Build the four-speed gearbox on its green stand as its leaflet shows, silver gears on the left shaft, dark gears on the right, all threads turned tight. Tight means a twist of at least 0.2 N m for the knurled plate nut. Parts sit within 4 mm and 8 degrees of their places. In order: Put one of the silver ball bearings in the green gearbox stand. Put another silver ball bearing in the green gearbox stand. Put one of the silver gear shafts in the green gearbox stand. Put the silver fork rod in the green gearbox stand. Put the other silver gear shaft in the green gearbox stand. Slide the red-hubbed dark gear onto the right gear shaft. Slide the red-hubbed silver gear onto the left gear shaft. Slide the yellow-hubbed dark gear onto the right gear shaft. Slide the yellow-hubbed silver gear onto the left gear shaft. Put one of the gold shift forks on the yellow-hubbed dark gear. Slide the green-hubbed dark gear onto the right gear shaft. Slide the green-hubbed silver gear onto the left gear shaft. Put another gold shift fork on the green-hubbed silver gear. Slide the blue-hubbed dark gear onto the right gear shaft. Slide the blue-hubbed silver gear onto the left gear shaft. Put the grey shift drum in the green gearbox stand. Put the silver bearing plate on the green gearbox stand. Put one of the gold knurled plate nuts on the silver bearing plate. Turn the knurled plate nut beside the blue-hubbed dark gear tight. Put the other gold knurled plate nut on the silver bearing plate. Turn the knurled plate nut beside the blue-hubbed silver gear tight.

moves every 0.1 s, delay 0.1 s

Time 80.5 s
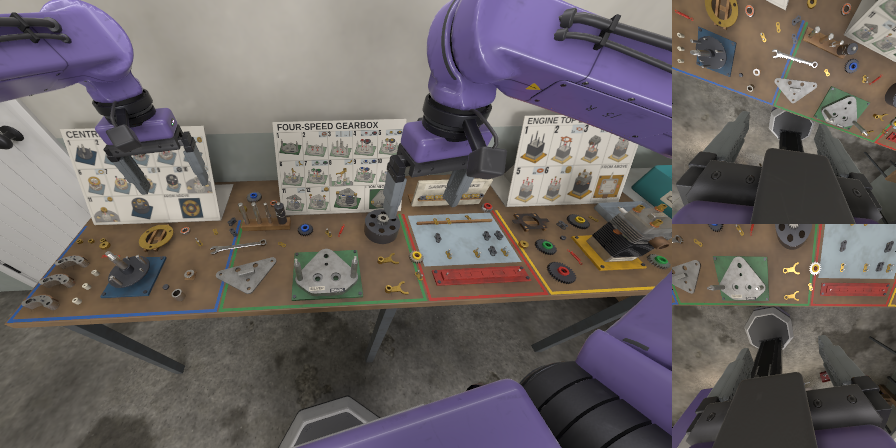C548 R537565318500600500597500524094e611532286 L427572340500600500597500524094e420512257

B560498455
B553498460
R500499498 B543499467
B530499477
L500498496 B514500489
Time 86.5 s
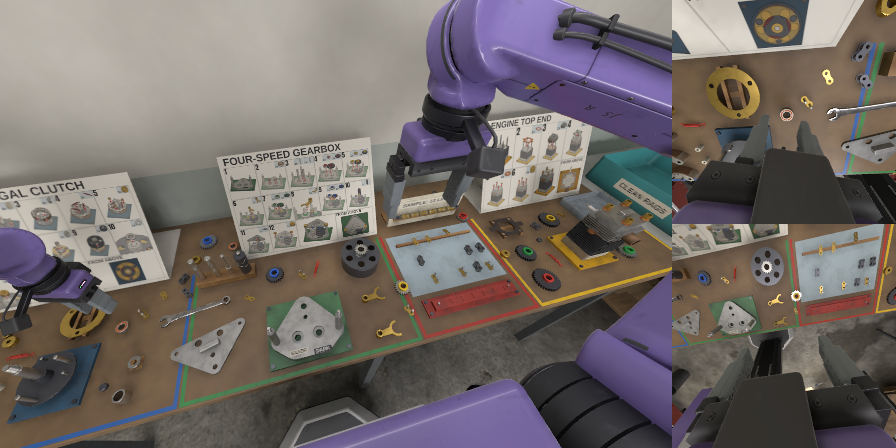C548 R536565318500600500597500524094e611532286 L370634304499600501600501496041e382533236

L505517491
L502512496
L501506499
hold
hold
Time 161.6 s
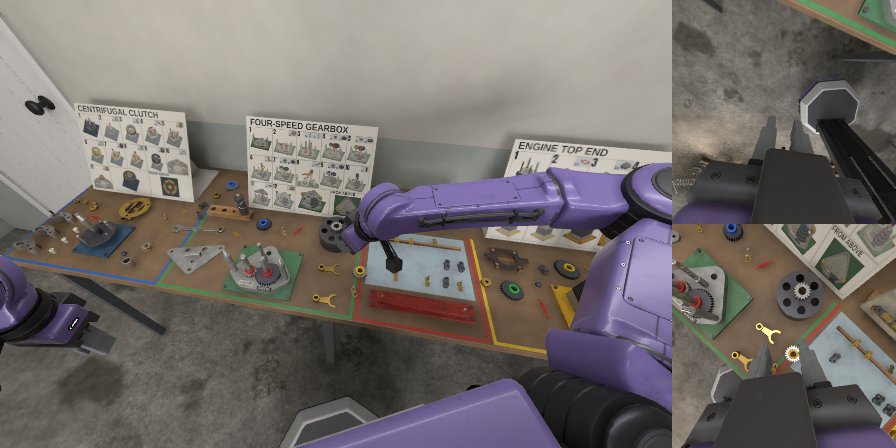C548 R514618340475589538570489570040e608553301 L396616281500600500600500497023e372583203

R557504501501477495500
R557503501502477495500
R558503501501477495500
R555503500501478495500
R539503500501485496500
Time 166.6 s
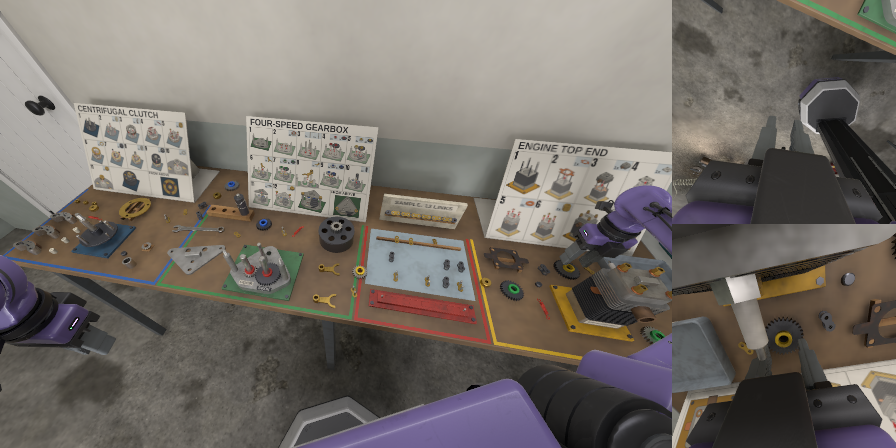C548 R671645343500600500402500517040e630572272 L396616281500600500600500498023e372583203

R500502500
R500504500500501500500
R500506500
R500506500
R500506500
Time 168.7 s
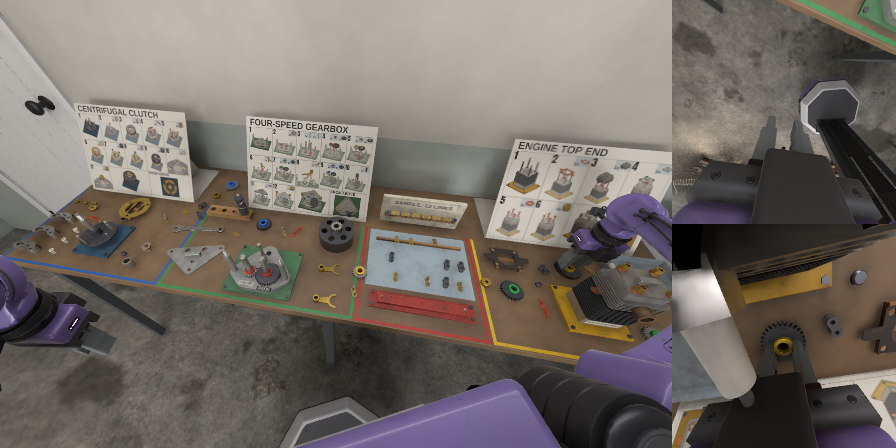C548 R671649343501600500402500518025e630572272 L396616280500600500600500498023e372583203

R485458499500503501500
R474451498499505501500
R463450498499507500500
R453456497499509500500
R445466497500511500500
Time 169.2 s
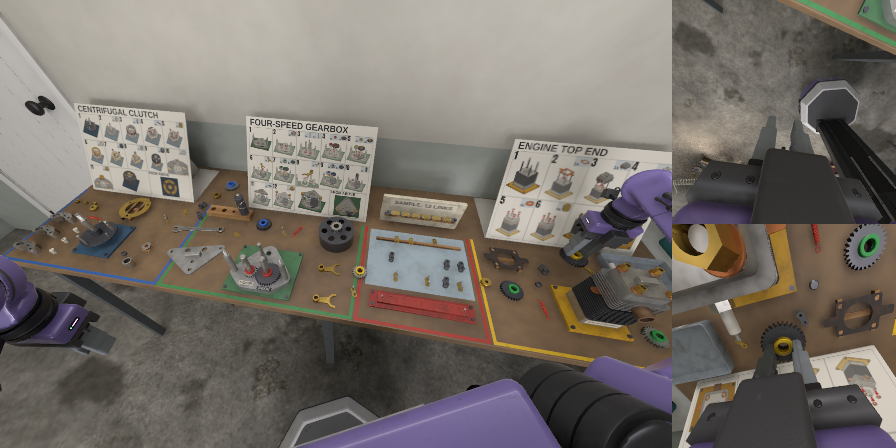C548 R662632342500600501403500524025e632576265 L396616281500600500600500498023e372583203

R439478496500513500500
R434487496499513500500
R432493496499514501500
R431496497499514501500
R431497496500514501500
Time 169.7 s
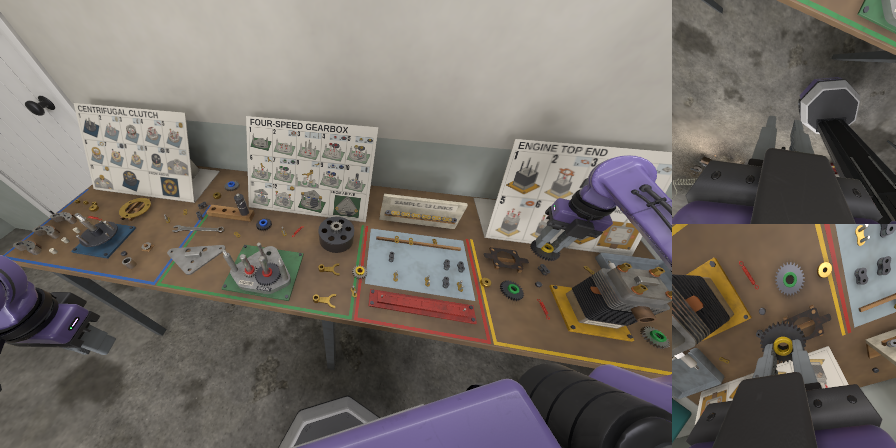C548 R635624341501600501410501543025e633579258 L396616281500600500600500498023e372583203

R431497496500513501500
R431496496500513501500
R431497496499514501500
R431497496499514501500
R431497496499514501500
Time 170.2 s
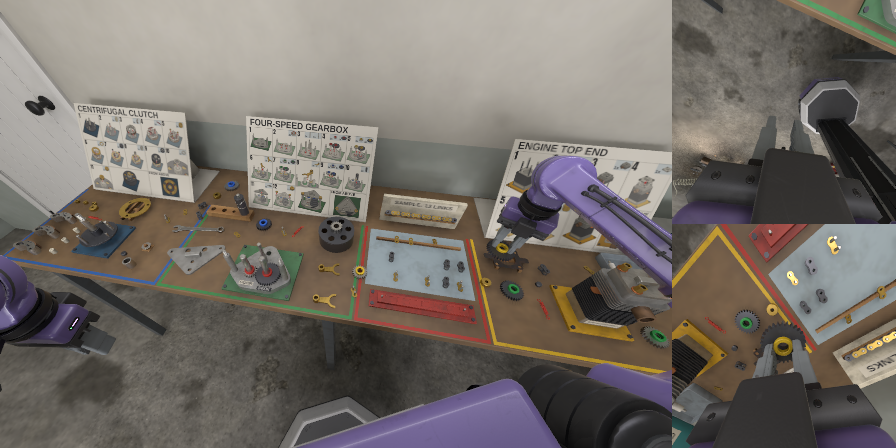C548 R603622340501600501422500562025e633576262 L396616281500600500600500498023e372583203

R431497496500513501500
R430497495500513501500
R431497495500514501500
R431496495499514501500
R432496496499514501500
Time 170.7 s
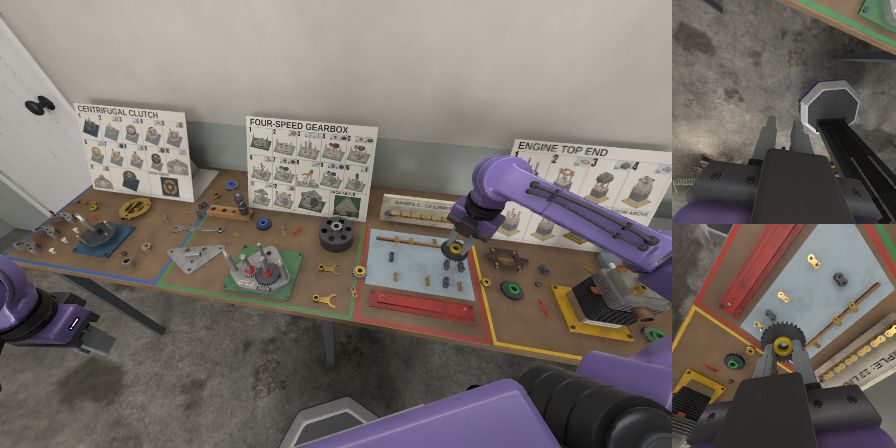C548 R576621338501600501435500576025e630570272 L396616281500600500600500498023e372583203

R431497496500514501500
R431497496500514501500
R431497495500514501500
R432496495500513501500e460476543
R432497495500513501500e455478541
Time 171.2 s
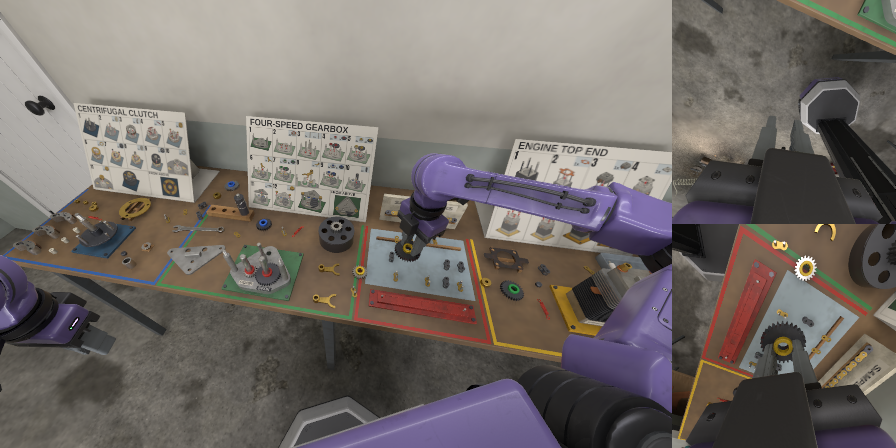C548 R546620337501600501452500588025e619558291 L396616281500600500600500498023e372583203

R431497495500514501500e452479538
R431497496500514501500e447480535
R431496496500514501500e443481531
R431497496500514501500e441484527
R432497495500514501500e439485522
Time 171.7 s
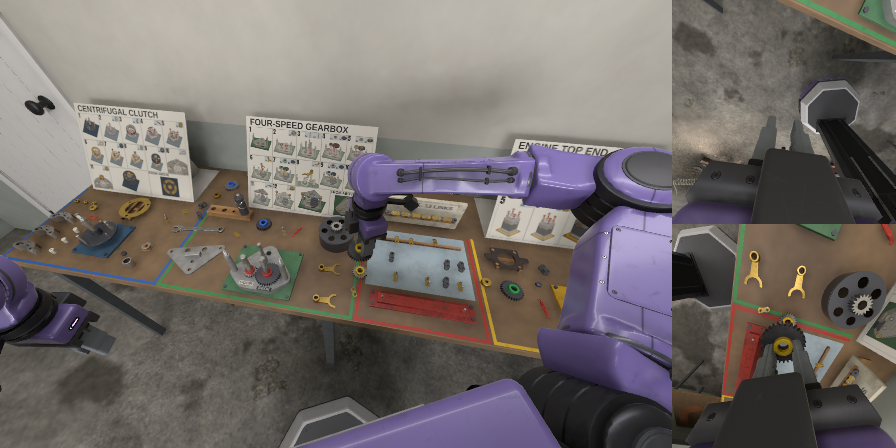C548 R514618336501600501473500596025e592547310 L396616281500600500600500498023e372583203

R432497495500514501500e437489518
R431496495500514501500e436491513
R431496496500514501500
R431497496500514501500
R431498495500514501500e434499499
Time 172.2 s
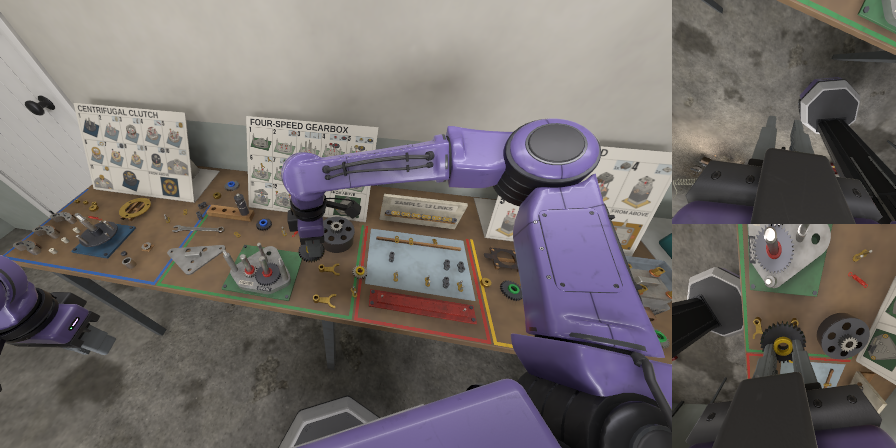C548 R485617334501600500494500600025e564543316 L396616281500600500600500498023e372583203

R433500495500513501500e436505496
R436503495500513501500e439510493
R449508496501511501500
R467515497
R485516499
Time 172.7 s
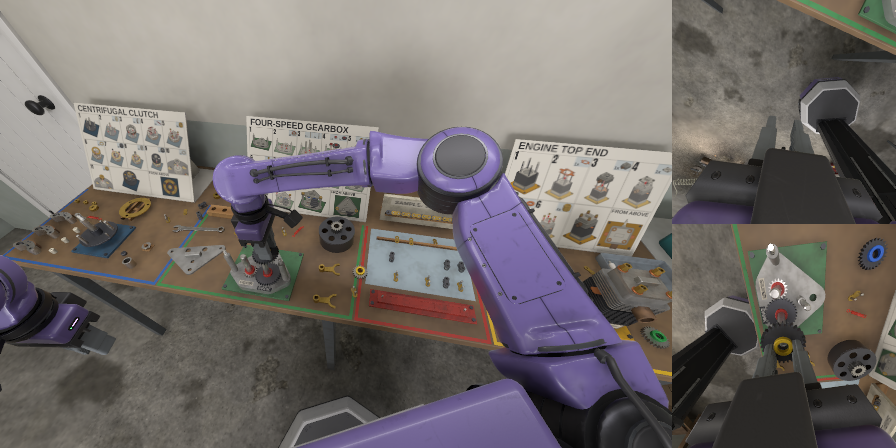C548 R460619333501600501511499599025e540546313 L396617281500600500600500498023e372583203

R495511500
R499504500
hold
hold
hold
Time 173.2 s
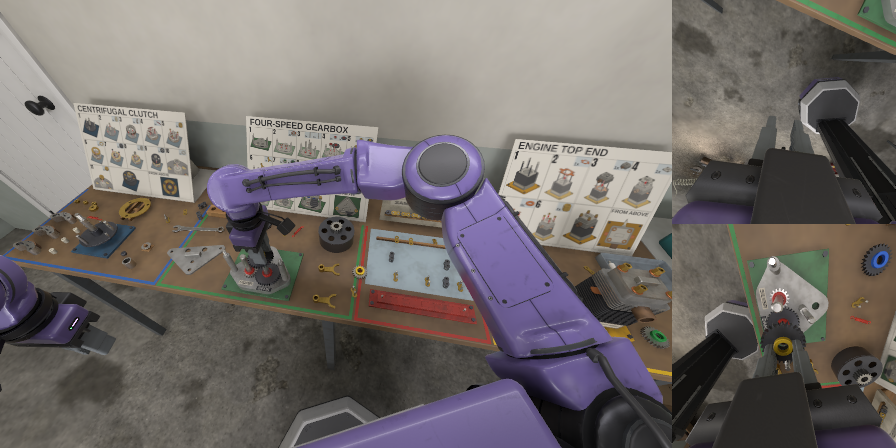C548 R459622333500600501512499599025e538548313 L396616281500600500600500498023e372583203

hold
R501500500499501501500
R501500501
R501501501499501501500
R501502501
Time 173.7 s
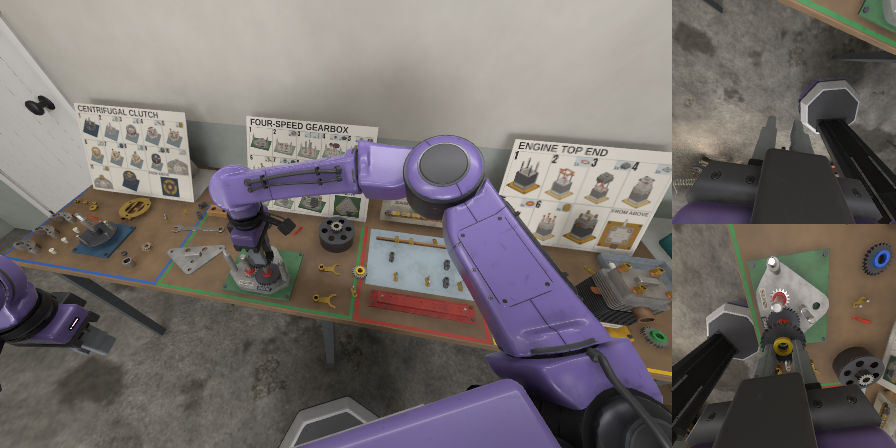C548 R459623333500600500513500599025e538548313 L396616281500600500600500498023e372583203

R500503500
R500504500
R500504500
R501505500
hold
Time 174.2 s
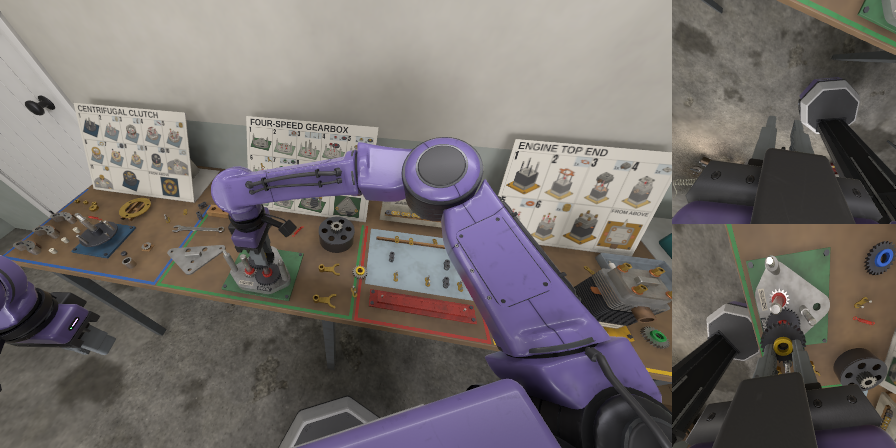C548 R459625333500600500513500599025e538549314 L396616281500600500600500498023e372583203

R500502500
hold
hold
hold
R500506499
R500514499
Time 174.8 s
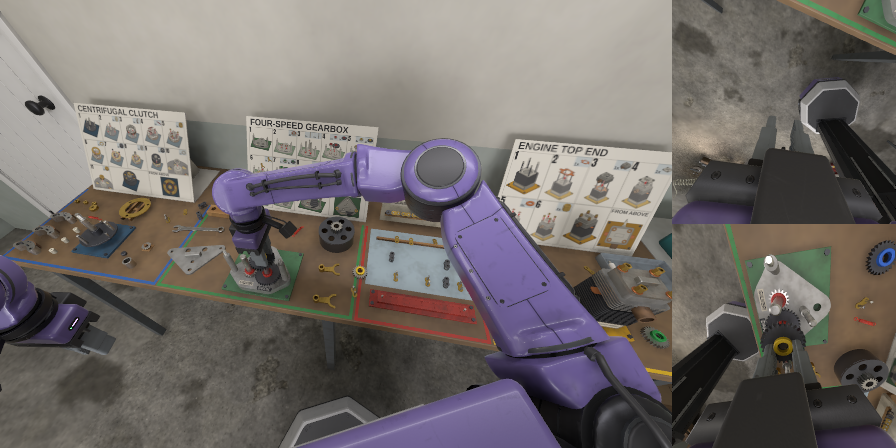C548 R459625333500600500513500599025e538549314 L396616281500600500600500498023e372583203

R501523499
R501526500e498514503
R501525500e498517504
R500522500e498515503
R500516500
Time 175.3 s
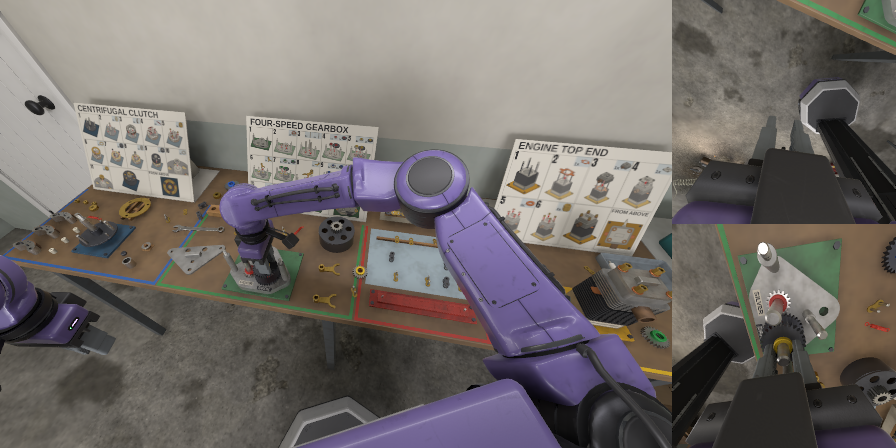C548 R459636333500600500513500599025e537555315 L396616281500600500600500498023e372583203

R500511500
hold
hold
hold
R501500499500500500510
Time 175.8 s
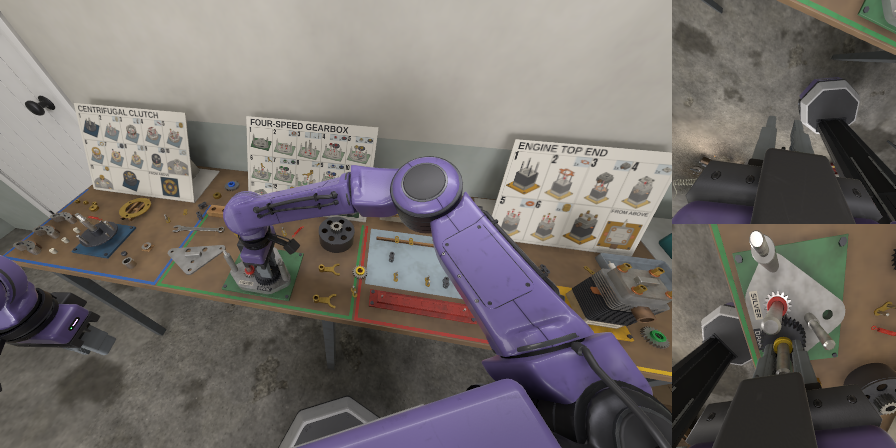C548 R459639333500600500513500599025e536557315 L396617281500600500600500498023e372583203

R501500499500500500508
hold
R500500500
R500494500
R500483500
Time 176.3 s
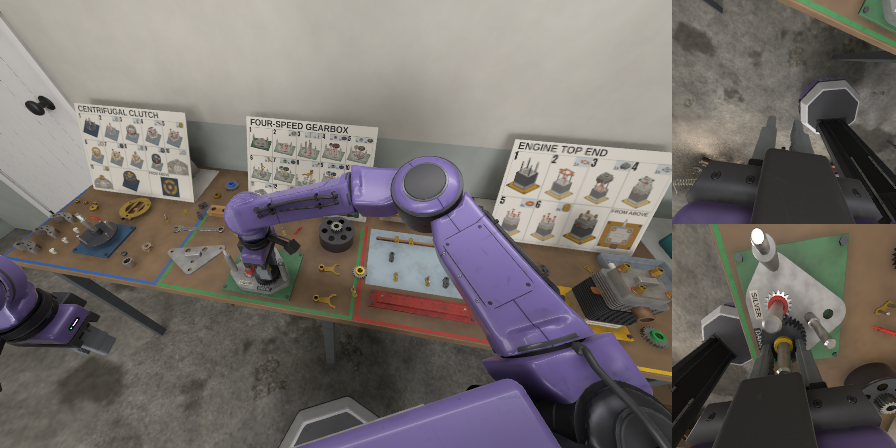C548 R459639333500600500513500599033e536557315 L396617281500600500600500498023e372583203

R502468500500501500507
R506454501500503500500
R514453501500509500500e518471497
R525460502500515500500e526471498
R533474503500521499500e531476499
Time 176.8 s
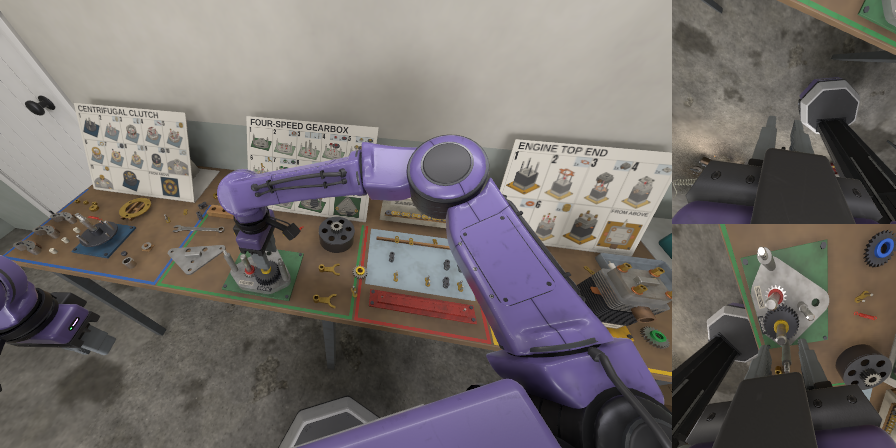C548 R462624334499600500519500598040e540548314 L396616281500600500600500497023e372583203

R538486504499523499500e532480500
R539495504499524499500e532484499
R539501504499525500500e531485498
R538505504500525500500e530488497
R538508503500524500500e529490497
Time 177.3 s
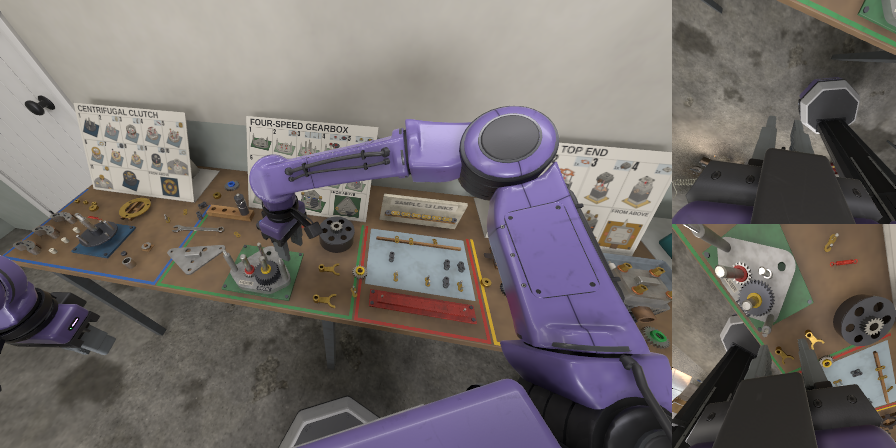C548 R478619335499600500552500586040e554539314 L396616281500600500600500498023e372583203

R538511503500524499500e528493497
R539513503499524499500
R539514504499524499500
R538513504500524500500
R538513503500524500500e526496495
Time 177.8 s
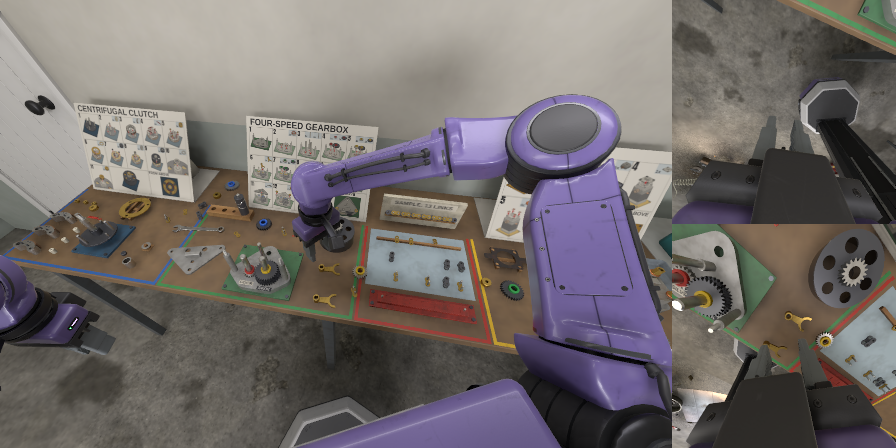C548 R496625337500600500581500558040e568535311 L396616281500600500600500498023e372583203

R538513503500524500500e526497495
R538514503500524500500e525498494
R538514504500524499500e523498493
R536514503500523499500
R533514503500522499500
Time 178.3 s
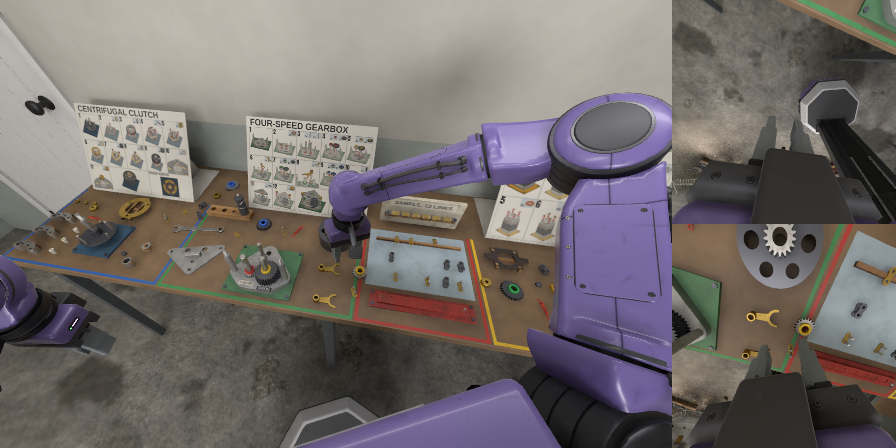C548 R513631338500600500597500525040e579534309 L396616281500600500600500497023e372583203

R527517502500518500500
R518520502500511500500
R510519501
hold
hold
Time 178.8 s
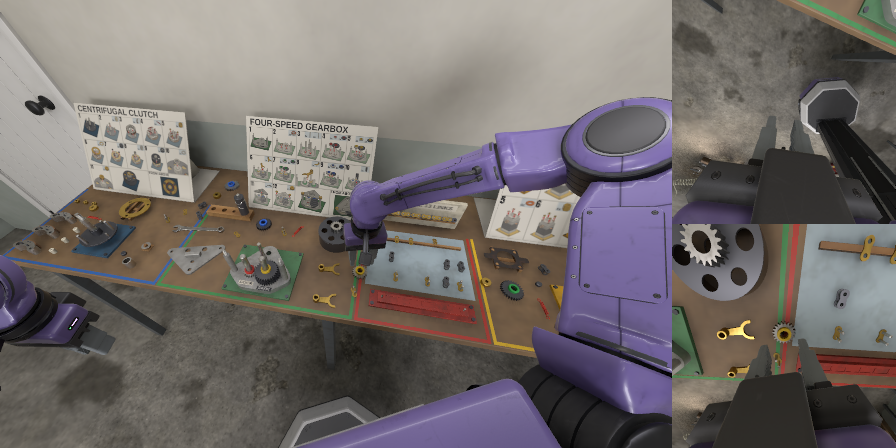C548 R520638339500600500600500508040e582535308 L396616281500600500600500498023e372583203

hold
hold
R500509500
R500519500e497511507
R500527500
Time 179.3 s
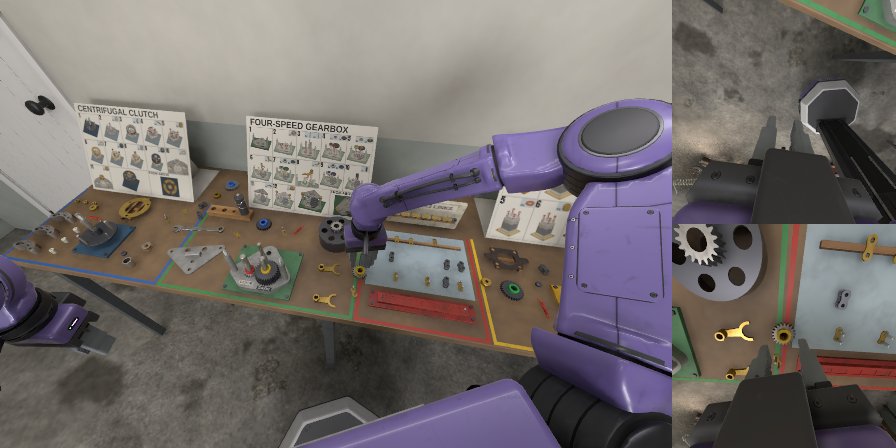C548 R520641339500600500600500509040e581536310 L396616281500600500600500498023e372583203

R500527501
R500523501
R501519500
R500511499
hold
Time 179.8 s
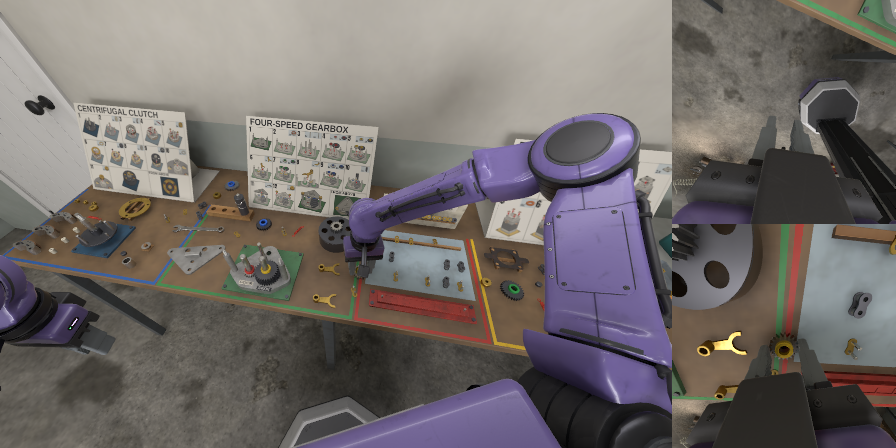C548 R521650339500600500600500509040e579541312 L396616281500600500600500498023e372583203

hold
hold
R500500500500500500460
hold
hold
hold
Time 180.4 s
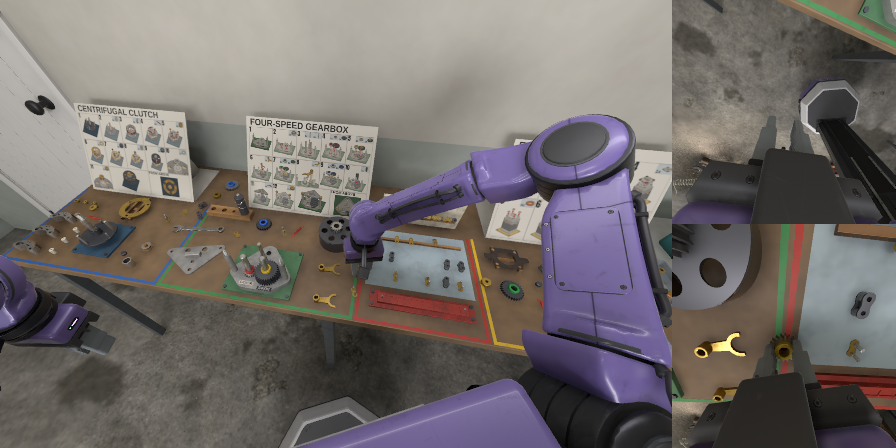C548 R520651339500600500600500509025e579541313 L396616281500600500600500498023e372583203

R500498500
R500490500
R499479500
R493465500e507485491
R485457499e502483491
R472453499
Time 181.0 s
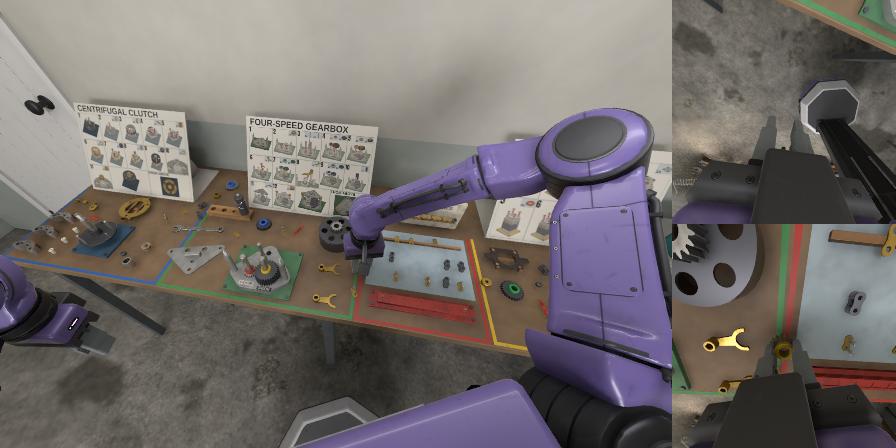C548 R519643339500600501600500509025e580537310 L396616281500600500600500498023e372583203

R461456499
R451463498
R445470498e461492502
R442475498e458497503
R441477497e456500502
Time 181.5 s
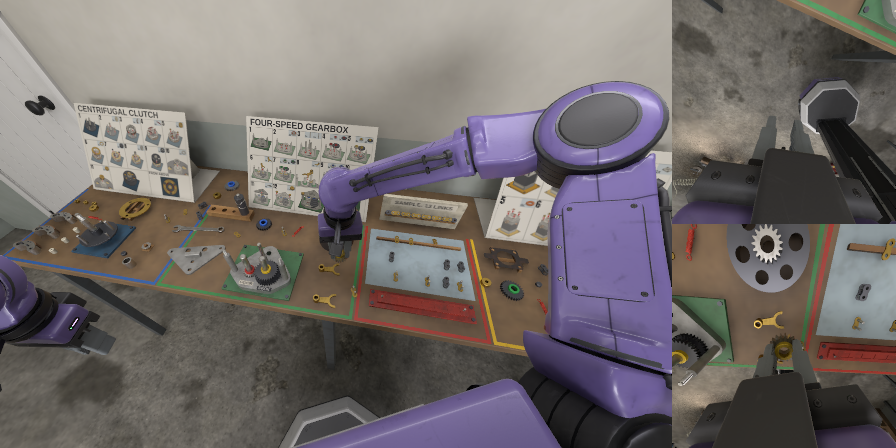C548 R503627338501600500600499509025e570531309 L396616281500600500600500498023e372583203

R440479497
R440479497
R439483497500500501500
R439487497e450513496
R437493497e448520495
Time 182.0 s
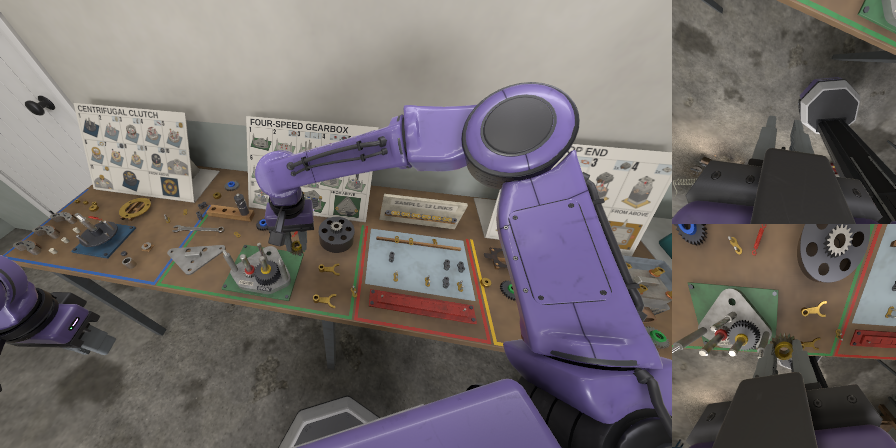C548 R474617337501600500600499509025e544533308 L396616281500600500600500498023e372583203

R438498498e446525492
R440502498e446528489
R446506498e451531487
R462511498
R480516500
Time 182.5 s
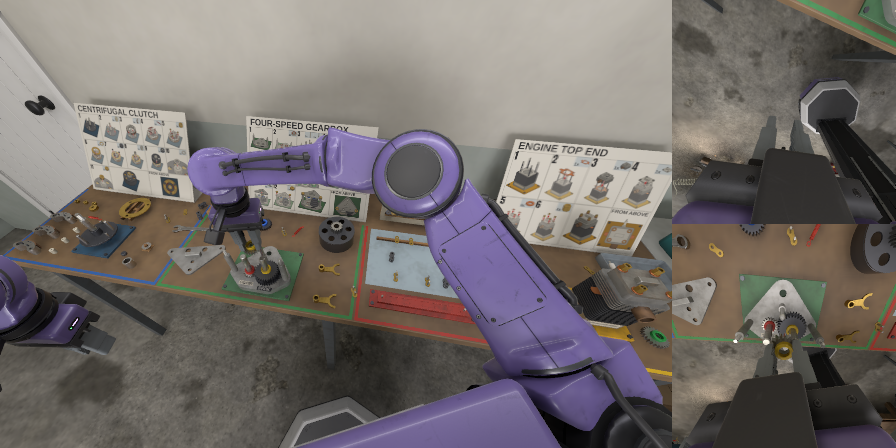C548 R450617336501600499600499509025e525543305 L396617281500600500600500498023e372583203

R494513501
hold
hold
R500500501
hold
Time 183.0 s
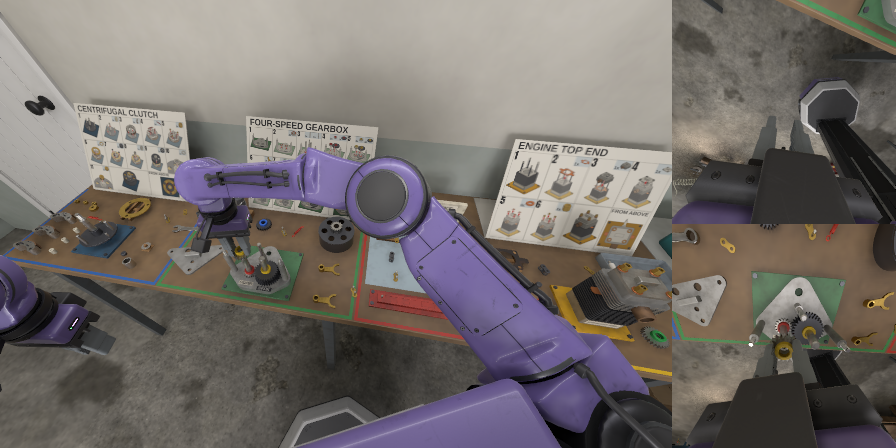C548 R445621336500600500600500509025e520548303 L396616281500600500600500498023e372583203

hold
hold
R501501499500501500500
R500502498499501500500
R500504498
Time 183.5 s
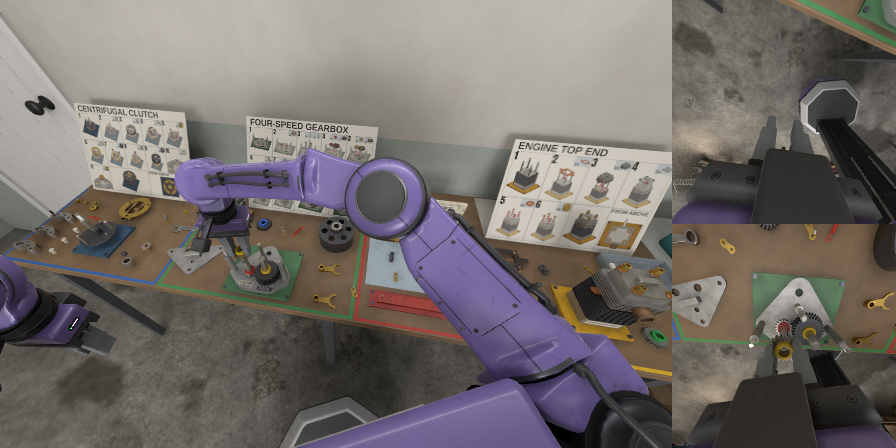C548 R445622336500600500600500508025e520548303 L396616281500600500600500498023e372583203

R500505499
R501506500
R501505500
R500505500
R500507499
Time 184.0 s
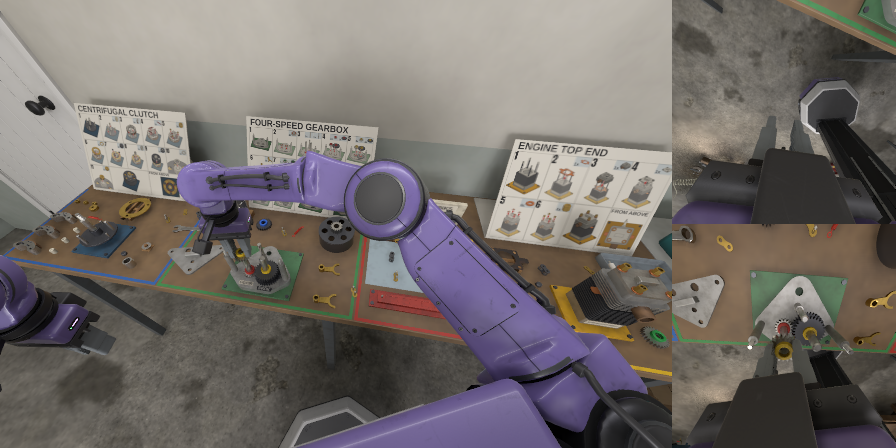C548 R445623336500600499600500508025e519549304 L396616281500600500600500498023e372583203

hold
R500500501
R500500501
hold
hold
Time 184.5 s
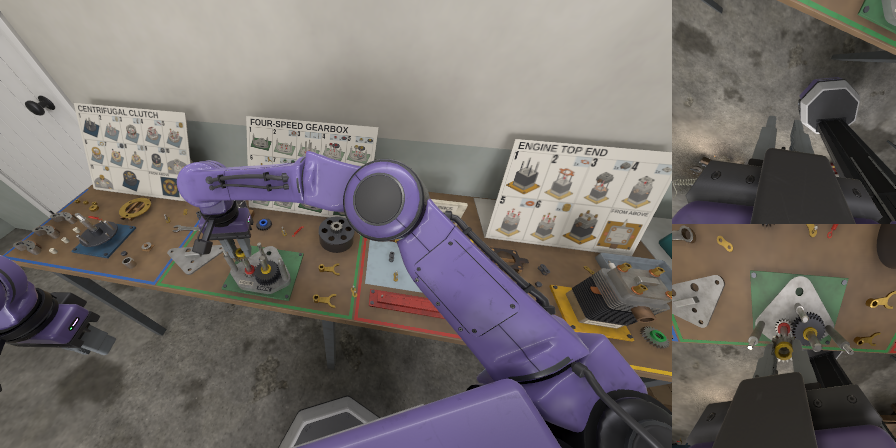C548 R445623336500600499600500508025e519549303 L396616281500600500600500497023e372583203

hold
hold
hold
R500499500502501500500
R501498500504501500500
R501498499504500500500
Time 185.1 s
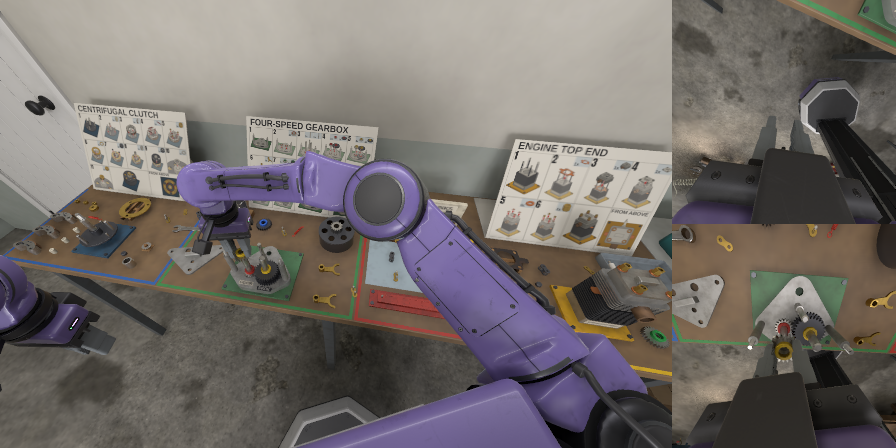C548 R445623336500600499600500508025e519548303 L396616281500600500600500498023e372583203

hold
R500501499501500500500
R500504499
R500506499
R500506499
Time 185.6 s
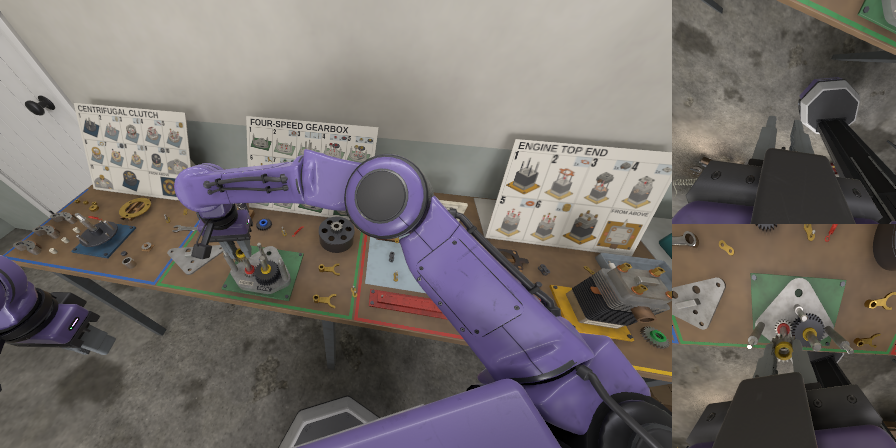C548 R445623335500600503600500507025e520547303 L396616281500600500600500498023e372583203

R500504500
R500502500
hold
hold
R500510499
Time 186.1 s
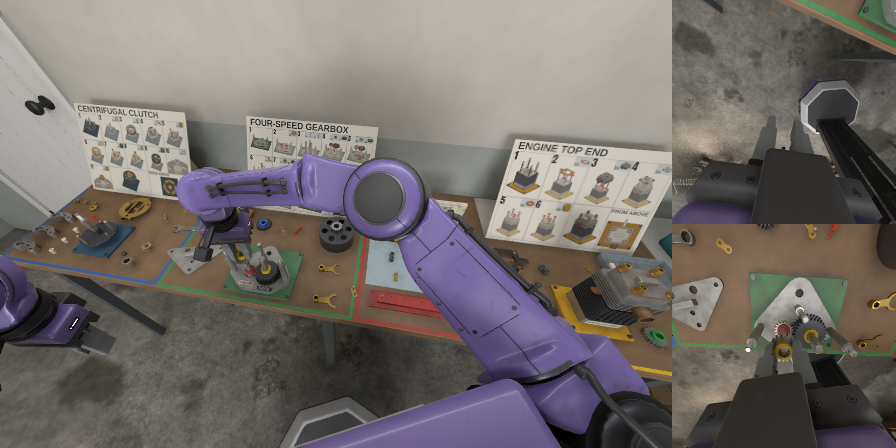C548 R445625335500600503600500507025e519547303 L396616281500600500600500498023e372583203

R500520500
R501528500500499501500
R501528500
R500523500
R500516500
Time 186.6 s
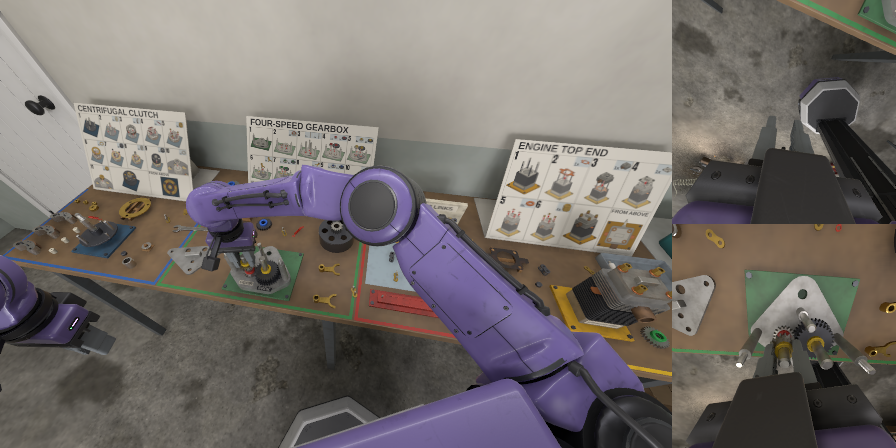C548 R445634335499600503600500508025e519551303 L396616281500600500600500497023e372583203

R500511500
R500508500
hold
hold
R501500499
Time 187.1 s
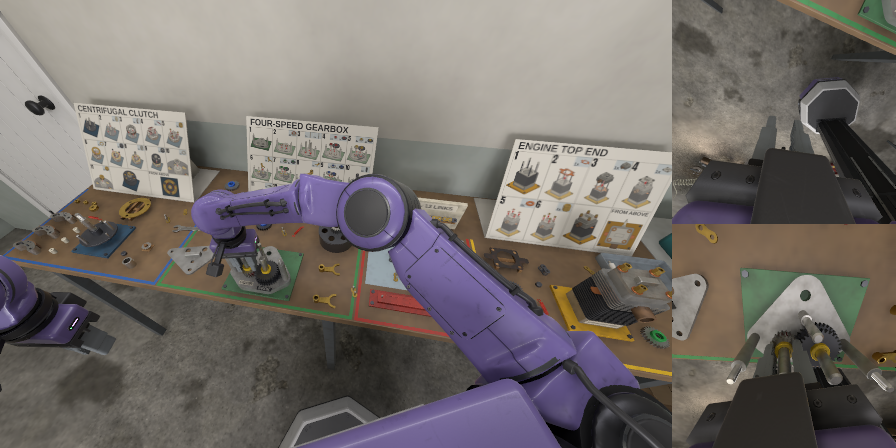C548 R445639335499600503600500508025e517554304 L396616281500600500600500498023e372583203

R501500499
hold
R500500500500500500510
R500500500500500500509
hold
